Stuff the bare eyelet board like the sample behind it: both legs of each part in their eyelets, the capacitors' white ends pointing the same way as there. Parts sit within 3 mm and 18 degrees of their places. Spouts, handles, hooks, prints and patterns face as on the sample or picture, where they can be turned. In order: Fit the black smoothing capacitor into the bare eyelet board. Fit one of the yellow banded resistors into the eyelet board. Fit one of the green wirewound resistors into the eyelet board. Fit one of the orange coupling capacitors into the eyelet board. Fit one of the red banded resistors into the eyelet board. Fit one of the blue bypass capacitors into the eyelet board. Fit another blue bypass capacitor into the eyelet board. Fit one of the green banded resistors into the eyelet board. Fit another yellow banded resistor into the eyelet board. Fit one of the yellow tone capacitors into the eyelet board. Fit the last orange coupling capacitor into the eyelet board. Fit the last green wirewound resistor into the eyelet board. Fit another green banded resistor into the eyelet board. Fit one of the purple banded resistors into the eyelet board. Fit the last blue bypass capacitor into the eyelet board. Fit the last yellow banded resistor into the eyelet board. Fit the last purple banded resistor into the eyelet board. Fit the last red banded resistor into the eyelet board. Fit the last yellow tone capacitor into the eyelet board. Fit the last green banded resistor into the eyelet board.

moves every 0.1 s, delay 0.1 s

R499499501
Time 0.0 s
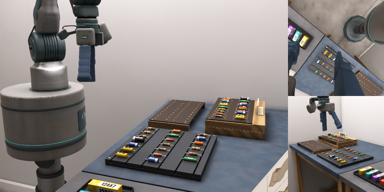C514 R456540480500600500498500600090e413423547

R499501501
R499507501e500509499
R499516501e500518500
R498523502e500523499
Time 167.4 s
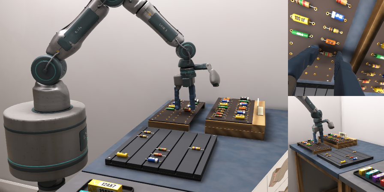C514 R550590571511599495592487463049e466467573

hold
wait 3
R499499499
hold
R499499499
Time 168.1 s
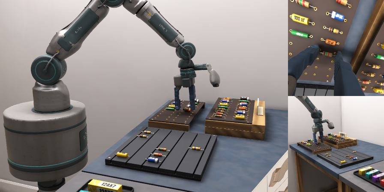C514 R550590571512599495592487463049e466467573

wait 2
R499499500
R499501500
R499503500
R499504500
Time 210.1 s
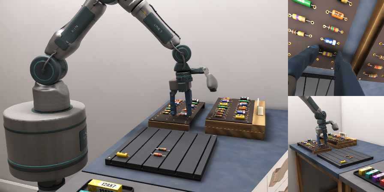C514 R543591555512599495592487463049e463465565

R499504500
R499503500
R499502500
R499501501
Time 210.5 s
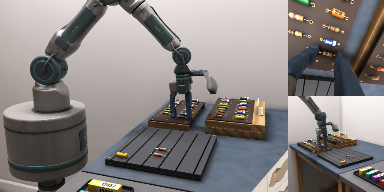C514 R543594555512599495592488463049e464466565

hold
hold
R499499500500500500510
R499499500500500500507
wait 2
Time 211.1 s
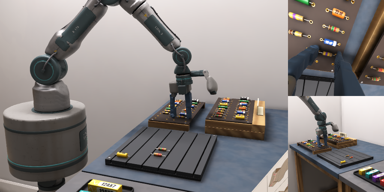C514 R543594555511599495592488463056e465466565

R499497500
R499489499
R498480495
R493476482
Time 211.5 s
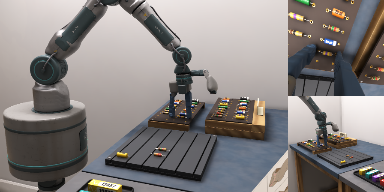C514 R543591554511599495592488463056e463464565

R488477467500500500504
R484482454
R483486448
R482491447
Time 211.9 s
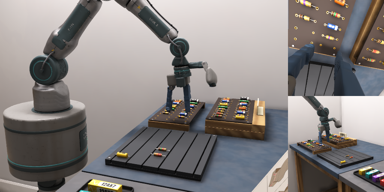C514 R538583539511599496592488463060e456460557

R482493447
R482495446499500499500
R482496446
R482498447
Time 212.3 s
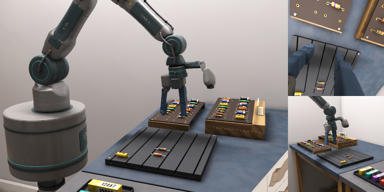C514 R531581516512599496592487463060e452460548

R482500447
R482501447
R482502447
R482505447
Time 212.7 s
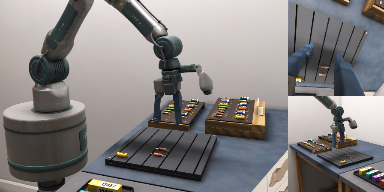C514 R525581496512599496592487463060e450461540

R483508448
R484511453499500500500
R486513459
R490514473
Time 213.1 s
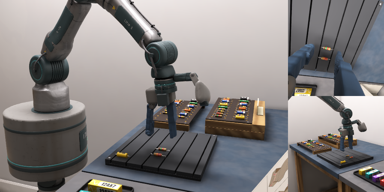C514 R517586471512599496592487463060e450468525

R494514485
R497508495
R498502499
hold
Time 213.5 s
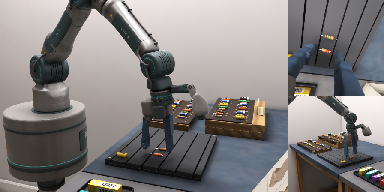C514 R515591465512599496592487463060e450471522

hold
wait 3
R499498502
hold
hold
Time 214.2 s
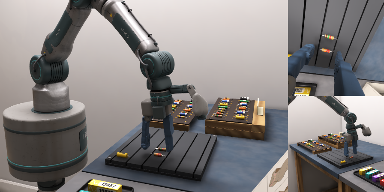C514 R515591465512599495592487463060e450471522

hold
R499505501
R499510501
R499512501
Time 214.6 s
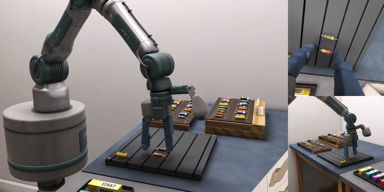C514 R515593466512599495592487463060e451472522

R499510500
R499507501
R499503501
hold
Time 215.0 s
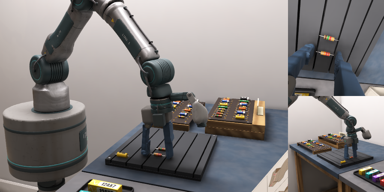C514 R515596465512599495592487463060e452473521

hold
R499501501500500499491
hold
hold
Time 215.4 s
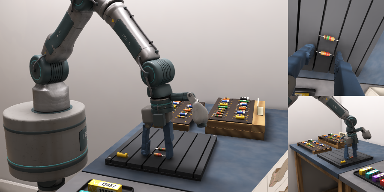C514 R515596465512599496592487463060e452474520

hold
hold
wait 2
R499501501
R499501501499500499491
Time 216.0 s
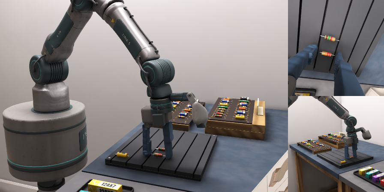C514 R514596466511599496592488463053e452474520

R499501501
hold
hold
hold
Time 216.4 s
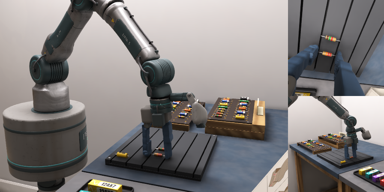C514 R514596466511599496592488463050e452474520

R501500501499500498500
R500500501499500498493
R499499501
R499497501
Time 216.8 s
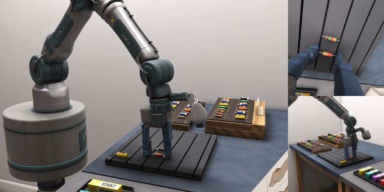C514 R514596466511599495592488463049e452473521

R499495501
R499492501
R499490501
R499488501
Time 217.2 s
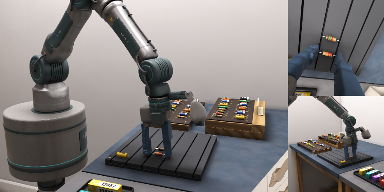C514 R514595466512599495592487463049e451472522

R499486501
R499483507500495500500
R501479516500487500500
R503479530500476500500
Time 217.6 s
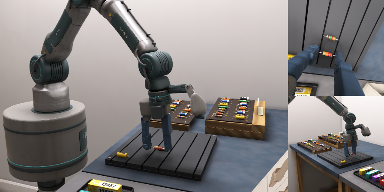C514 R514589467513599495594487468049e449468525

R504482542500466500500
R504486550501460500500
R503489553501458501500
R501492554501458501500
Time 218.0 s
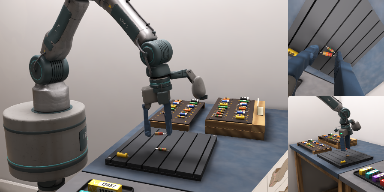C514 R516582485513599502597487518049e447462534

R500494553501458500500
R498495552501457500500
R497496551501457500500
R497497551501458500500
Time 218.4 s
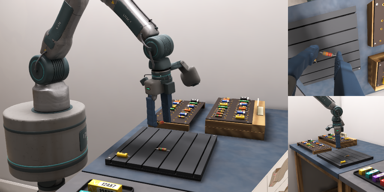C514 R516580507509599509568488572049e446457543

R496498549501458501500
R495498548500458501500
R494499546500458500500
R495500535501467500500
